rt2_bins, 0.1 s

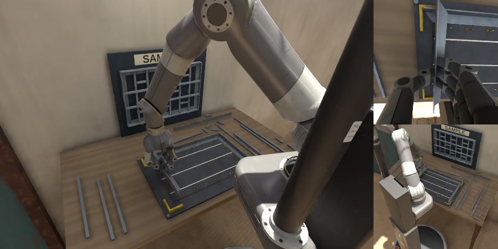R 374 376 89, 2 -7 -100, 31 -95 7, 0, tips 0 -12 175, 30 8 178, 0 8 178, -30 9 177. Base. Camera -252 412 680, 83 -18 -53, -20 -98 3

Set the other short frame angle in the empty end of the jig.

0 125 134 125 128 128 128 255 128 128 128 128 128 128 128 128 128 128 128 128 128 128 128
